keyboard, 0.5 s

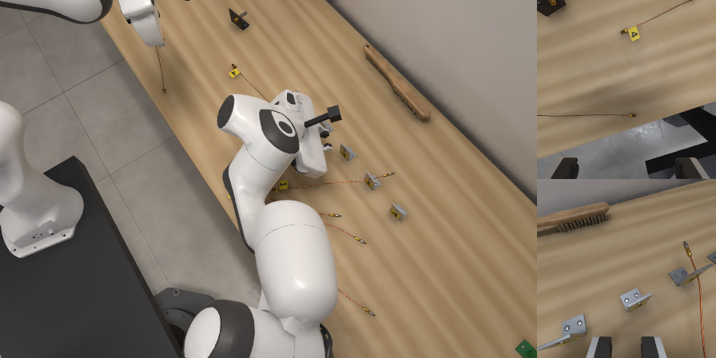R 63 876 478, 72 68 11, 15 1 -99, 24. L -325 742 729, 9 100 -1, 25 -3 -97, 80. Camera 954, -7 91 40, 100 8 0

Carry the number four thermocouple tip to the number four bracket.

R> a88 f14 w69 k1 q1 L> a1
